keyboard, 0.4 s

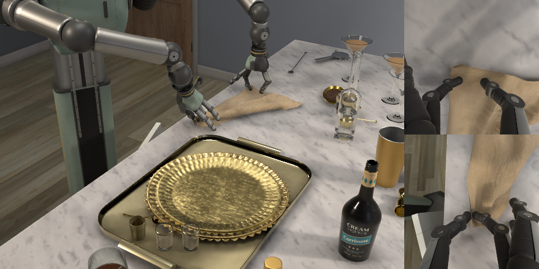R -19 839 1560, 21 89 39, 88 0 -48, 0, tips 0 -9 146, 23 77 146, 0 8 147, -23 81 143. L 222 842 1820, -1 100 -1, 84 0 -54, 33, tips 0 26 145, 23 -102 129, 0 -25 146, -23 -102 129. Camera 861, 0 50 86, 100 0 0

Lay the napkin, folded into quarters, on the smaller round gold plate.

L> f2 x10 thumb 0 -6 -1 index 0 3 3 middle 0 9 -3 ring 0 3 2
